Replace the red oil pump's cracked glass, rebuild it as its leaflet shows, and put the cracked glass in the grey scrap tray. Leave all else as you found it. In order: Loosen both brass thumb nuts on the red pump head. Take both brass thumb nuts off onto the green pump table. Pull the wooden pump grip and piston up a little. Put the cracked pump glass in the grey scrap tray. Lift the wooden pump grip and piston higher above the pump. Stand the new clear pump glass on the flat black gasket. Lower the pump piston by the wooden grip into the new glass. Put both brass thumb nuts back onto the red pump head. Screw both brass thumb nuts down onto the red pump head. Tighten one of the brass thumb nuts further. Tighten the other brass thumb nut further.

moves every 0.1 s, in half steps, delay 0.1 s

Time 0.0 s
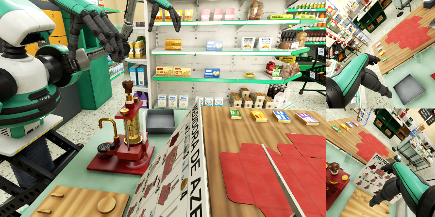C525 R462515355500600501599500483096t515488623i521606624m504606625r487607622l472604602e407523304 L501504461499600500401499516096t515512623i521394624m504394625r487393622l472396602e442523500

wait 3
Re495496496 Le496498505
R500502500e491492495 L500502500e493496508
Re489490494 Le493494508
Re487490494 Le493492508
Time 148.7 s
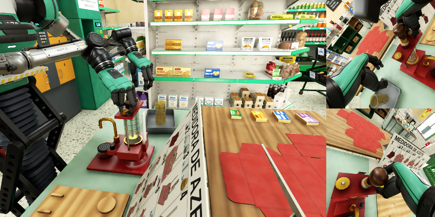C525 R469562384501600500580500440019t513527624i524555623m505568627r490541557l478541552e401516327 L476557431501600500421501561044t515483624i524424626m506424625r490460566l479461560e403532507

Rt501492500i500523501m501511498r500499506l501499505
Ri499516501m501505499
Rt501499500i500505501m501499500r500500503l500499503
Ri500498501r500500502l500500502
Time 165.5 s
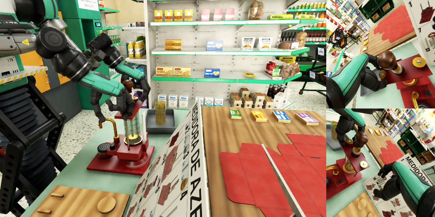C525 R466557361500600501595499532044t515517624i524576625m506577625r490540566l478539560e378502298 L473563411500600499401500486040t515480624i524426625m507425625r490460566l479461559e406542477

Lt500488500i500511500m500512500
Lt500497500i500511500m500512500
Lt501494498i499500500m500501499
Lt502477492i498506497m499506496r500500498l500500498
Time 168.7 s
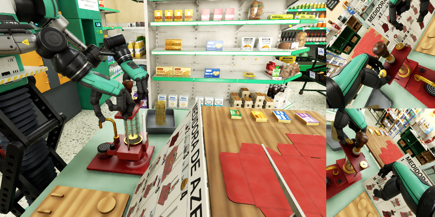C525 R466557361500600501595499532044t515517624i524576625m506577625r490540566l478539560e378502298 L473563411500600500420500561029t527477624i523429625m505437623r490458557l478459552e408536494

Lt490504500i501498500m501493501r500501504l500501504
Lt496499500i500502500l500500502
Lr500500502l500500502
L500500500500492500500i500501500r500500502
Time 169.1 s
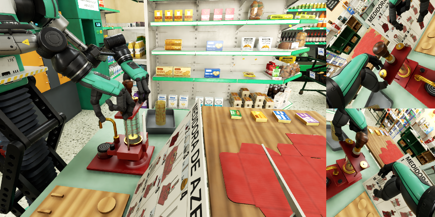C525 R466557361500600501595499532044t515517624i524576625m506577625r490540566l478539560e378502298 L473563411500600500420500561042t515482624i524425625m506426625r490459562l478460556e408536494

L500500500500478500500t500499500r500500502
L498500499500460500500r500500502l501500502
L496500499500440500500
L496500499500428500500m500500501r500500502e496518454
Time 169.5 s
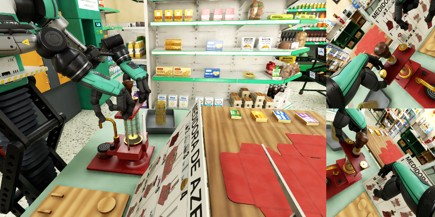C525 R466557361500600501595499532044t515517624i524576625m506577625r490540566l478539560e378502298 L473563411500600500410500543040t515481624i524426625m506426625r490459565l479461559e407538489

L498500499500424500500
L500500500503424499500
L498500499502426501500
L498500499502434501500
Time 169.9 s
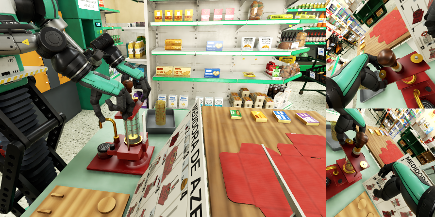C525 R466557361500600501595499532044t515517624i524576625m506577625r490540566l478539560e378502298 L473563411500600500400500491040t515481624i524426625m506426625r490459566l479461560e406541477

L497500501500448500500
L497500501501468498500t500495500i500505500m500506500
L500500500t500489500i500511500m500512500
L500500500502496501500t500488500i500511500m500513499
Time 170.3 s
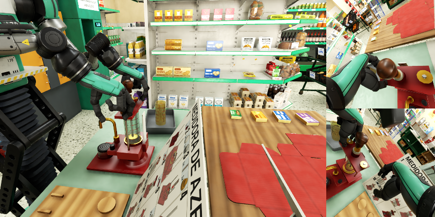C525 R466557361500600501595499532044t515517624i524576625m506577625r490540566l478539560e378502298 L472563411500600500408500461036t515480624i524428625m506429626r490459566l479461560e406542470

L500500500t500489500i500512500m500511499
Lt500502500i500505500
Lt500497499i500501500m500500499
Lt502477493i498508497m499508496r500500498l500500499
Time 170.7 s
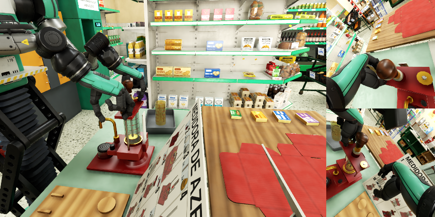C525 R465557361500600501595499532044t515517624i524576625m506577625r490540566l478539560e378502298 L472563411500600500409500460021t515476625i524438626m506440625r490459566l479461560e407542470

Lt505458482i497516493m499515492r500500497l500500497
Lt508448471i496523489m499521488
Lr500500497l501500497
Li496525488m499522488r500500497l501499498
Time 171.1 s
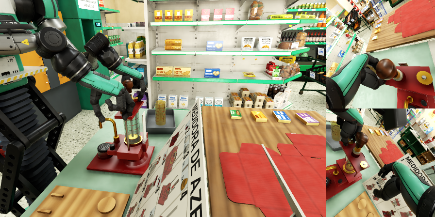C525 R465557361501600501595499532044t515517624i524576625m506577625r490540566l478539560e378502298 L472563411500600500408500460016t513471624i523439625m505441624r490460564l479461557e406542470

Li497526488l501499498
L504500501500508500500t509452473i496525488r500500497l500500498
L504500501500524500500t508453474i495524489m499520489l500500498
L504500501500540500500t508455476i497523490m499519490r500500497l500500498
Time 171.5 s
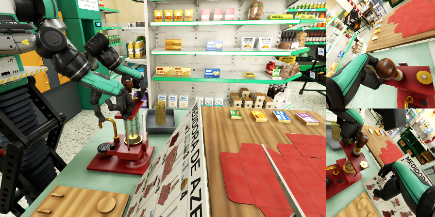C525 R465557361501600501595499532044t515517624i524576625m506577625r490540566l478539560e378502298 L472563411500600500407500464016t514472624i524439625m506442624r490460560l479460554e406542472

L504500499500550500500t506456477i494522490m499517491r500499497l500499498
L506500500500554500500t505459480i491517492m500516492l500499498e503492556
L506500502498556499500t503462482i492516493m501515493
L505500504498556499500t503461482i497520492r499499499l500499499
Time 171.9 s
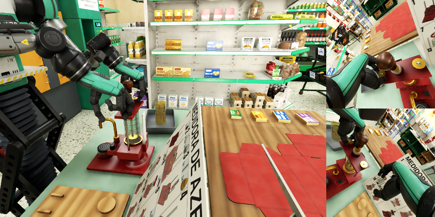C525 R465557361501600501595499532044t515517624i524576625m506577625r490540566l478539560e378502298 L472563410499600501400499498015t518471624i524439625m504442624r490459557l479459552e407541482

L506500502498556499500t499461482
L506500502501556498500t497462482m502512493r499499499
L506498500501556498500t493463483m502509494r500499499
L504498499500552500500t490465485m502507496
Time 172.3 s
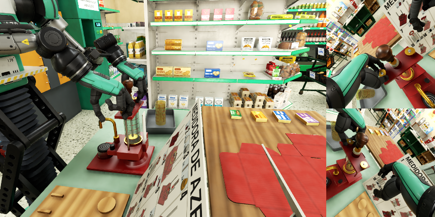C525 R465557361501600501595499532044t515517624i524576625m506577625r490540566l478539560e378502298 L473563411500600501407500536012t526470624i527439625m505447623r490458556l478458551e407538490

L503498497498546499500t487466485i494519492m501505497
L503498497498534499500t484467485i494518492m501503498
L501498496500518500500t482468486i495518493m500501499
Lt480468486i497520492
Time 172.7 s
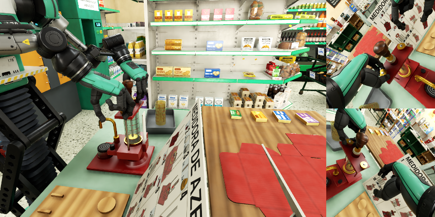C525 R466557361500600500595499532044t515517624i524576625m506577625r490540566l478539560e378502298 L473563411500600500419500559011t530469623i523437625m506449622r490457556l478458551e408536494

Lt480465484i497523491m500502499
Lt481464483m501503498
Lt491481494i497512496m500502499
Lt501500500i499500500m500500499
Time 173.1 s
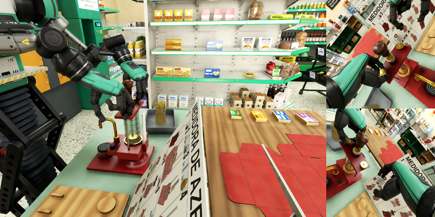C525 R465557361500600500595499532044t515517624i524576625m506577625r490540566l478539560e378502298 L473563411500600500420500560011t530469623i524437626m505449622r490457556l478458551e408536494

Lt500501500i500499500m500499500
Lt499502500i500498500m500498500
Lt497502500i500498500m500496501
Lt497502500i500497500m500495501
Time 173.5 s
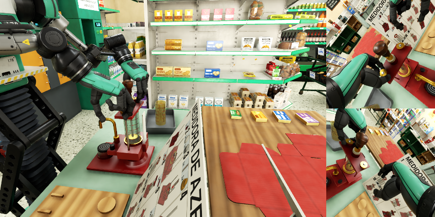C525 R466557361500600501595499532044t515517624i524576625m506577625r490540566l478539560e378502298 L473563411500600500420500560015t532472624i524435625m505448622r490457556l478458551e408536494

Lt492507500i500491500m500483502r500500503l500502502
Lt489511500i500487499m501474502r500501504l501502503
Lt484511500i500492500m502477502r500502507l501502506
Lt490504500i500498500m501491501
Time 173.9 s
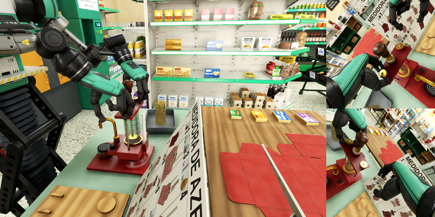C525 R466557361500600501595499532044t515517624i524576625m506577625r490540566l478539560e378502298 L473563411500600500420500561043t520482624i524424625m506425624r490459560l479460554e408536494

Lt495499501m501501501r500500504
Lr500500502l500500502
L499500502500490500500t500498500r500500502l500500502
L499500502500470500500
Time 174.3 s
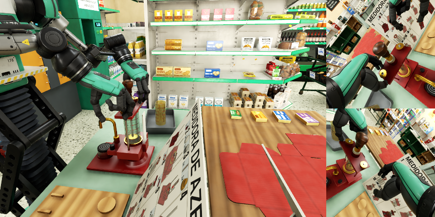C525 R466557361500600501595499532044t515517624i524576625m506577625r490540566l478539560e378502298 L473563411500600500419500559041t515482625i524425625m507425625r490459564l479461558e408536494

L498500499500448500500t500499500r500500502l500500501
L496500499500428500500
L496500499500414500500
L498500499500410500500e500516429
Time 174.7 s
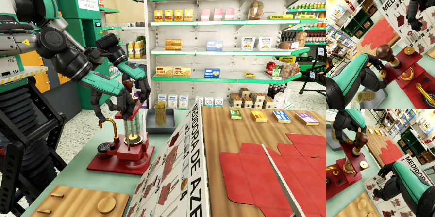C525 R466557361500600501595499532044t515517624i524576625m506577625r490540566l478539560e378502298 L473563411500600499401500515040t515481624i524425625m507426625r490459566l478461559e406540485

L498500499503420499500
L497500501503436499500
L497500501502458501500t500494500i500505500m500506500
L500500500502480501500t500489500i500511500m500511500
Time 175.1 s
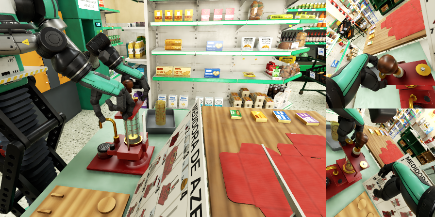C525 R466557361500600501595499532044t515517624i524576625m506577625r490540566l478539560e378502298 L472563411500600500405500470038t515480625i524426625m507427625r490459566l478461559e406542473

Lt500488500i500512500m500512500
L500500500i500512500m500512500
Lt501494498i499500499m500501499r500500499
Lt503478492i498506497m499505496r500500497l501500498
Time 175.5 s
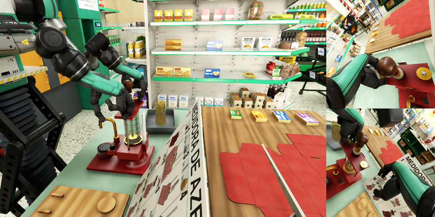C525 R465557361501600501595499532044t515517624i524576625m506577625r490540566l478539560e378502298 L472563411500600500406500467020t514474625i524438626m507439626r490459566l478461559e407542472

Lt505460481i497515493m499513491
Lt507453473i497521490m499518489r500500497l501500497
Lt507455475r500500497
Lt508453474i497524490m497520490r500500497l500500498
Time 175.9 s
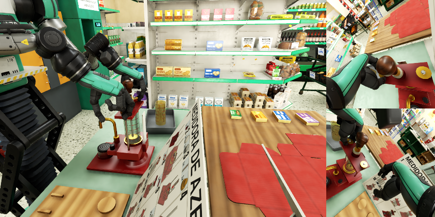C525 R465557361501600501595499532044t515517624i524576625m506577625r490540566l478539560e378502298 L472563411500600501406500467017t514471624i523438624m510440623r490459562l479461556e406542472

L504498499498508499500r500500497l500500498
L504498499500522500500r500500497l500500498
L505498497500538500500t507452472i494522490l500499498
L505498497501548498500r500499497l500499498
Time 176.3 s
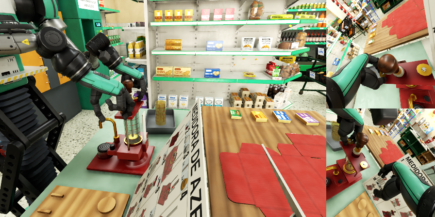C525 R465557361501600501595499532044t515517624i524576625m506577625r490540566l478539560e378502298 L472563412499600501402499480016t516472624i526439624m510442623r490460559l479460554e406542476

L505498497499552497500
L506498496498552499500
L506498496498552499500t504452473m495516491r499499499l500499499e506486546
L504498495498554499500
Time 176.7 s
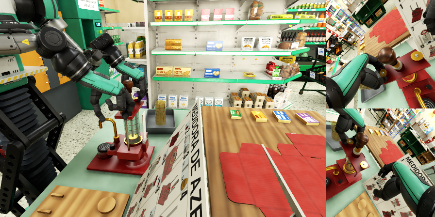C525 R465557361501600501595499532044t515517624i524576625m506577625r490540566l478539560e378502298 L473563412499600500401499515016t520472624i525438625m508444622r490458557l478459552e406540485

L504498495499554497500t501453474m497513493l500499499
L506498496498554499500t499453474m501508496r500499499
L507498498500550500500i494525489m502508496
L507498498501542498500
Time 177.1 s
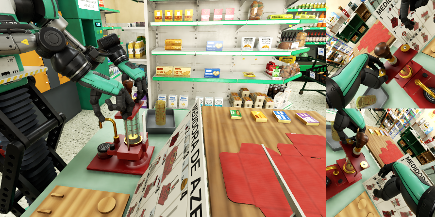C525 R465557361501600501595499532044t515517624i524576625m506577625r490540566l478539560e378502298 L473563412499600501413499549012t525469624i527437625m505447621r490457556l478458551e408537492

L506498496499530497500t494456475
L504498495498516499500t491457476i490523490m500505497
Lt489459478i490521491m500503498
Lt487460480m500502499
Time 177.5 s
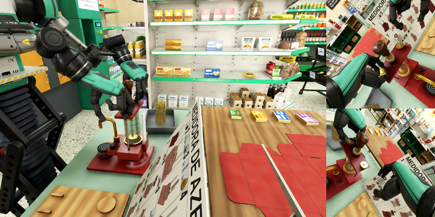C525 R465557361501600500595499532044t515517624i524576625m506577625r490540566l478539560e378502298 L473563411500600500420500560012t527469623i521435625m505448621r490457556l478458551e408535494

L505498497t488459478i498527488m501504498
Lt493477492i499514495m500502499
Lt501500500i497501500m500501500
Lt500501500i491497501m500499500
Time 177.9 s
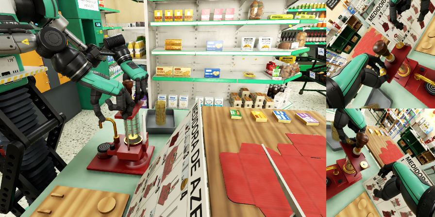C525 R465557361501600501595499532044t515517624i524576625m506577625r490540566l478539560e378502298 L473563411500600500420500560013t527470624i526436625m505449621r490457556l478458551e408535495

Li496497500m500498500
Lt498500499i498497499m500496500
Lt498501500i499497500m500495501
Lt493507500i500491500m500484503r500500503l501502502
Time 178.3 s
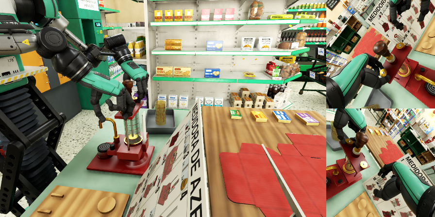C525 R466557361500600501595499532044t515517624i524576625m506577625r490540566l478539560e378502298 L473563411500600500420500560019t528473624i521432625m505446621r490457556l478458551e408535494

Lt489510500i501490500m501477503r500501504l501502503
Lt487510500i502494500m501478503r500502507l500502505
Lt492504500i502499500m501491501l500501504
L500500500500490500500t497499500i501502500m501500501r500499503
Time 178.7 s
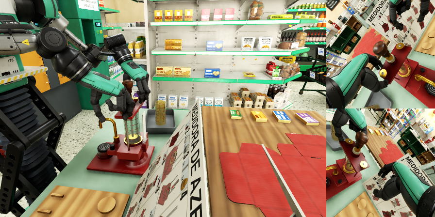C525 R466557361500600501595499532044t515517624i524576625m506577625r490540566l478539560e378502298 L473563411500600500420500560045t516483624i523424625m506423625r490459563l478461556e408535494

L498500499500472500500i501502500r500500502l501500502
L498500499500448500500r500500502
L496500501500428500500l500500502
L496498499500416500500l500500502
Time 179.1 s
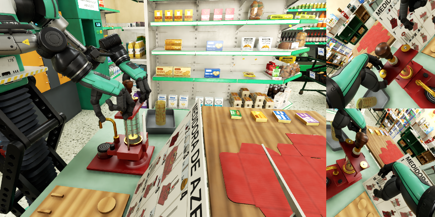C525 R466557361500600501595499532044t515517624i524576625m506577625r490540566l478539560e378502298 L473563411500600500405500531040t515481624i524426625m507425625r490459565l479461558e407539489

L496500499500410500500r500501501
L498500499502420501500
L497500501503436499500e506502443
L499500502503458499500t500496500i500505500m500505500
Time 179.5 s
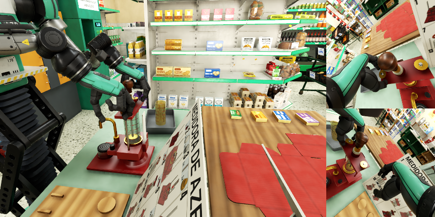C525 R466557361500600501595499532044t515517624i524576625m506577625r490540566l478539560e378502298 L473563411500600499403500476040t515481624i524426625m507425625r490460566l478461560e406542475

Lt500490500i500511500m500511500
Lt500489500i500511500m500512500
Lt500493501i500512500m500512500
L500500500t500492498i499502499m500501498l500500499
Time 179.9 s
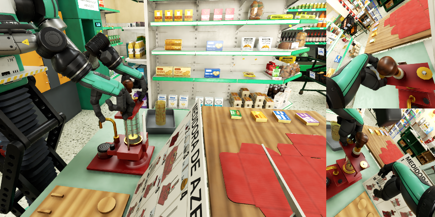C525 R465557361501600501595499532044t515517624i524576625m506577625r490540566l478539560e378502298 L472563411500600500405500468022t515475625i524437626m507438625r490460566l478461560e407541473

Lt502474491i498509496m499507495r500500498l500500498
L502502501500508500500t505457478i497517491m499515490r500500497l501500497
L504500501500520500500t507455476i497521491m499517491r500500497
L506498502500534500500t508454475i496525489m499520490r500500497l501499497
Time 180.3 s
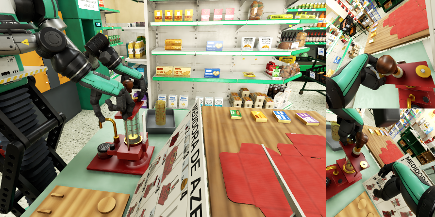C525 R465557361501600501595499532044t515517624i524576625m506577625r490540566l478539560e378502298 L472563411500600500403500474016t513470623i524438624m507440622r490460563l479461557e406542475

L506498500500546500500r500500497
L506498500500550500500m499518491r500500497l501499498
L507498498498552499500i495527488m502506498r500500497l500500498
L508498496498552499500
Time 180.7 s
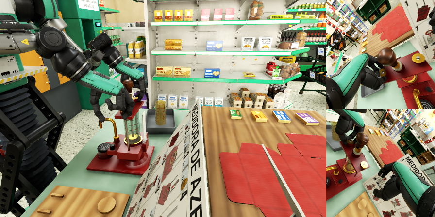C525 R465557362501600500595499532044t515517624i524576625m506577625r490540566l478539560e378502298 L472563412500600501400500507011t520470623i525437625m506451619r490460560l479460554e406540484

L507498492498554499500t501455474i495528487m499502499r500499497l500500498
L507498492501554498500
L506498494500554500500t498456476m500499501l500499498
L506498494498550499500m500498502r500499499e513480532
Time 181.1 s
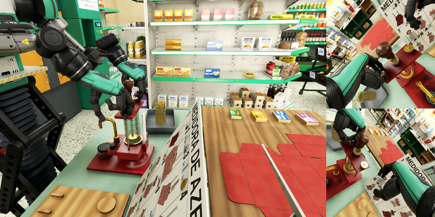C525 R465557361501600500595499532044t515517624i524576625m506577625r490540566l478539560e378502298 L473563412500600501409499542010t524469623i521435625m505453618r490459557l479460552e407538491

L507498492498544499500t494457476i498530486m501497502l500499499e513480525
L505498491498532499500
Lt489459477i499528488m501495502r499499499l500499500
Lt488459478i498525490m500494503
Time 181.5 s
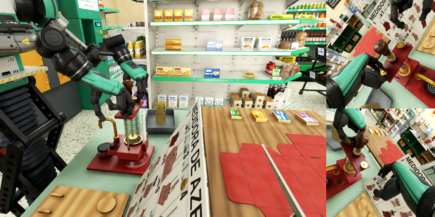C525 R465557361501600500595499532044t515517624i524576625m506577625r490540566l478539560e378502298 L473563412500600500420500559010t526469623i522435625m506453619r490458556l478459551e408535495

Lt487460479i498524490m500493503r499498499
Lt487461480i498526489
Lt495480493i498514496m500498502r500499500
Lt504500500i497502500m500502499r500501500
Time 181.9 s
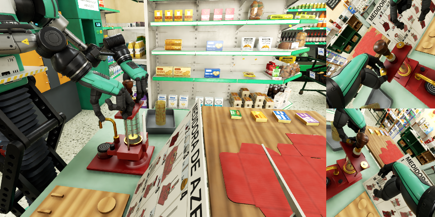C525 R465557361501600500595499532044t515517624i524576625m506577625r490540566l478539560e378502298 L473563412500600500420500559012t520469623i530436625m505450620r490457556l478458551e408535495

Lt506501500i493499500m500501499
Lt504501499i498499499m500499499
Lt502500499i499497500m500497500
Lt502500499i499496500m501496501
